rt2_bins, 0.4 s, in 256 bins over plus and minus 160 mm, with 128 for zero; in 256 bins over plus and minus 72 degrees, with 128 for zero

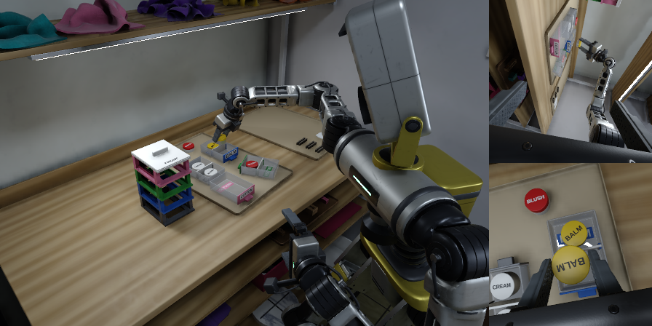R 306 -650 94, 28 -38 -88, -81 -59 0, 46. L 265 -27 146, 0 -99 -17, 0 -17 99, 110. Base. Camera 521 558 738, -21 -82 -53, -97 24 1

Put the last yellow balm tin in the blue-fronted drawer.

0 118 131 128 128 128 128 152 128 128 128 128 128 128 0 128 128 128
